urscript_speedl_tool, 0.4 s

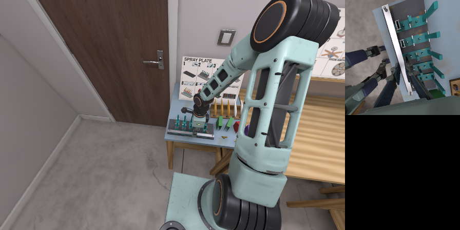R 133 699 376, -1 100 -5, 14 5 99, 15. Base. Camera 741, 0 81 59, 100 0 0

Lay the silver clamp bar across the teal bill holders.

speedl(in_tool([0.001, 0.000, -0.003, 0.00, 0.00, 0.00]), a=5)
rq_move(201)
set_base([0.000, 0.000, 0.000])
